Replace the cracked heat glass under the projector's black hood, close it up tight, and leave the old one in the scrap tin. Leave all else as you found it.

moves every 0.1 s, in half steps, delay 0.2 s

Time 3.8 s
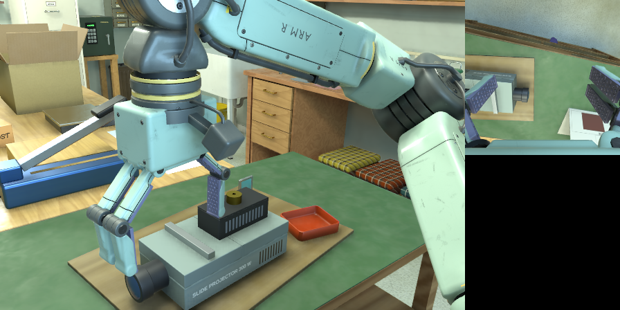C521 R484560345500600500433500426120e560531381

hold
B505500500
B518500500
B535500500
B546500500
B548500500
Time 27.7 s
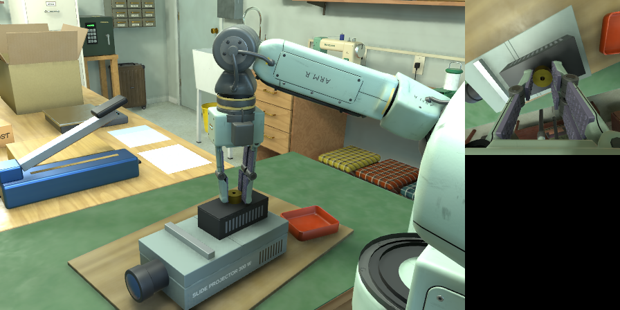C521 R502581417500600500592500538025e585548394

R500500500500392500500e499502502
R498500499500392500500e500500500
R498500499500392500500e499494497
R498500499500390500500e501498498
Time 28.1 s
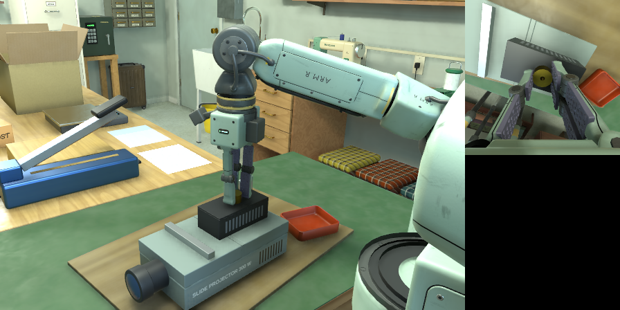C521 R502581417500600500547500588025e585548394

R500500500500390500500e500500500
R501500498500392500500e502504501
R499500497500392500500e502496497
R499500497500392500500e499504502
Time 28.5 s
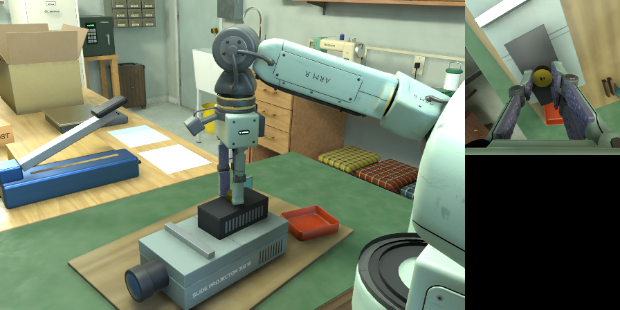C521 R502581417500600500462500592025e585548394

R501500498500392500500e500500500
R501500498500390500500e500500500
R501500498500392500500e501496498
R501500498498390499500e499504502
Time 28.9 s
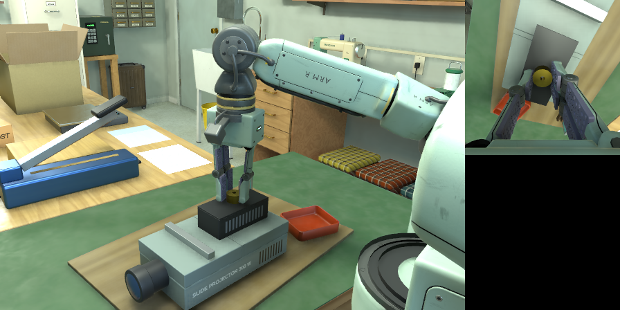C521 R502581417500600500407500538025e585548394

R501500498498392499500e500500500
R501500498500392500500e499494497
R501500498500390500500e500498500
R501500498498390499500
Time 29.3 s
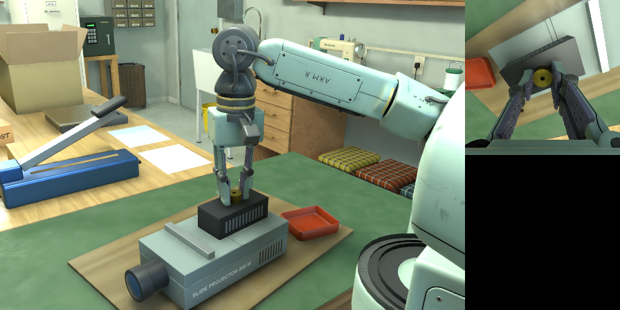C521 R502581417500600500408500461025e585548394

R501500498498400499500
R501500498500436500500
hold
hold
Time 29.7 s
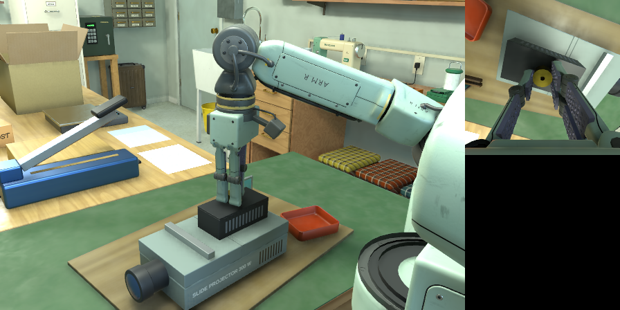C521 R502581417500600500458500409025e584552396

hold
R502500501498508499510
R502500501498522499500e503484492
R501500498500554500500
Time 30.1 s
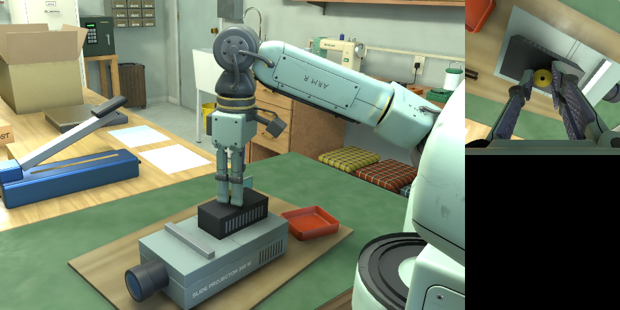C521 R502581417500600500462500407025e584553397

R500498500500586500500
R500500500500602500500
R500500500500606500500
R500500500500606500500e504476486
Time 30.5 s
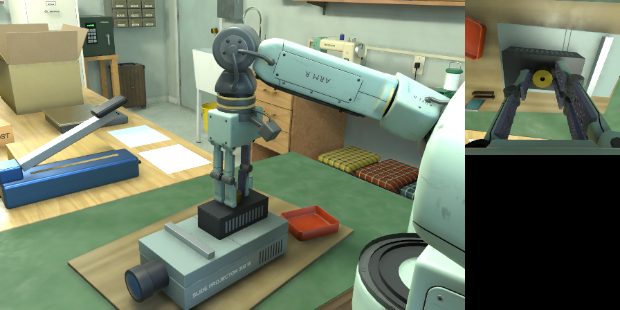C521 R502581417500600500425500433035e585548394

R500500500500606500500e502490494
R500500500500606500500e500502500
R501500498500606500500e500502500
R500500500500604500500e500500500
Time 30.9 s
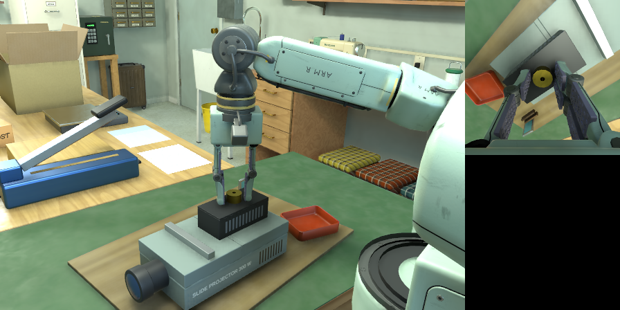C521 R502581417500600500400500506035e586543391

R500500500500606500500e499500502
R500500500500606500500e500498500
R500500500500606500500e499502502
R500500500500604500500e499496497
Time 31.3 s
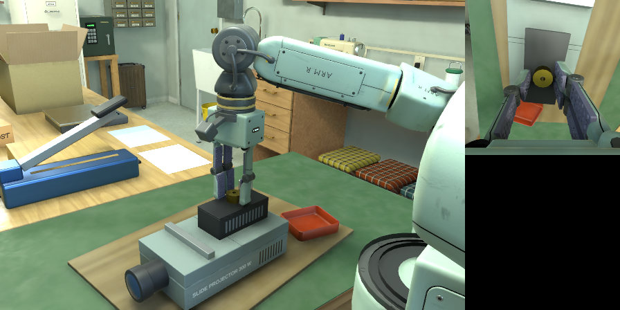C521 R502581417500600500425500566035e586543391

R498500499500604500500e499502502
R500500500500606500500e500500500
R500500500500604500500e500500500
R500500500500604500500e500500500
